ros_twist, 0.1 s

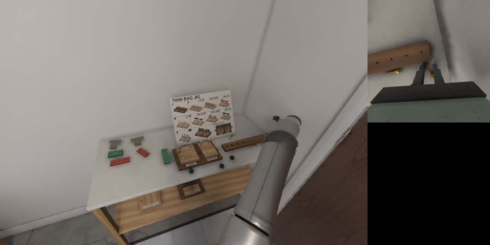R 502 -604 17, 34 -5 -94, -15 -99 0, 21. Base. Camera 15 123 678, 77 -25 -59, -31 -95 0

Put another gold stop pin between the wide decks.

twist: {linear: {x: 0.000, y: 0.000, z: 0.000}, angular: {x: 0.00, y: 0.00, z: 0.00}}
gripper: {position: 0.021}
cmd_vel: {linear: {x: 0.000, y: 0.000}, angular: {z: 0.00}}
